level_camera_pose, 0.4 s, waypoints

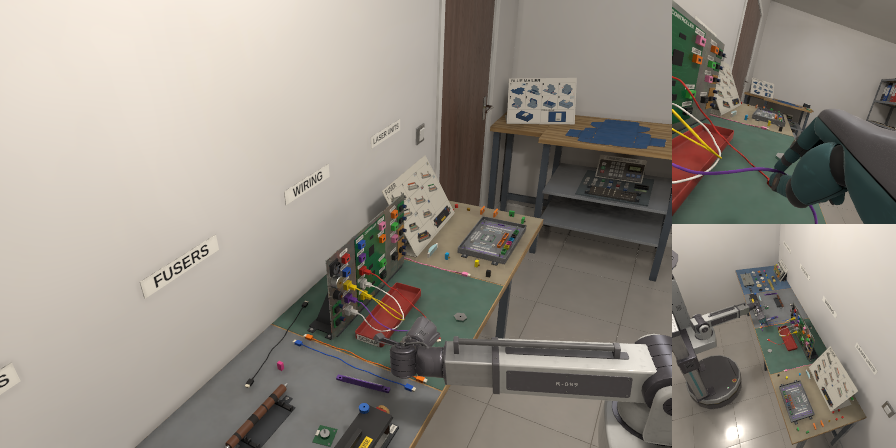R 171 1005 1170, 0 76 65, 64 -50 58, 0, tips 15 41 123, 17 56 121, 6 36 83, -9 30 76, -18 31 68. Base. Camera 1964, -3 47 88, 100 6 0
R543751543500576565564450558000t500500500i500500500m500500500r500500500l500500500 B500500500

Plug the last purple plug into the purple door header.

R541756551503577564569452554000t500505498i500498500m500499501r500501500l501500501
